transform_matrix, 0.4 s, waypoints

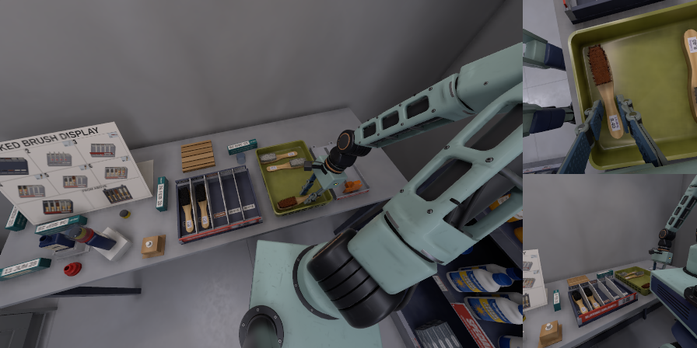R 319 4 39, -13 26 -96, 91 41 -1, 28. Base. Camera -11 142 695, 53 6 -85, 11 -99 0
matrix: -0.393 0.911 -0.126 0.319 0.872 0.413 0.263 0.004 0.291 -0.007 -0.957 0.039; gripper: 0.028
base: 0.000 0.000 0.000

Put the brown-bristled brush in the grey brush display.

matrix: -0.393 0.911 -0.124 0.318 0.873 0.412 0.261 0.004 0.289 -0.006 -0.957 0.034
